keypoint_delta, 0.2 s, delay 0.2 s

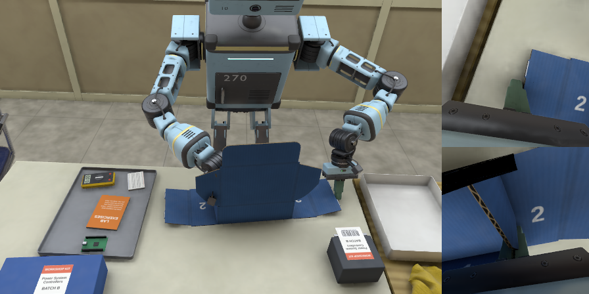R -9 915 873, -2 96 27, -99 1 -10, 2. L 428 916 889, 3 94 -34, -100 0 -10, 0. Base. Camera 934, 1 62 79, 100 -1 0

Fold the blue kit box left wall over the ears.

R499510501495500501504499502 L468466494496501500505501501 B500500500
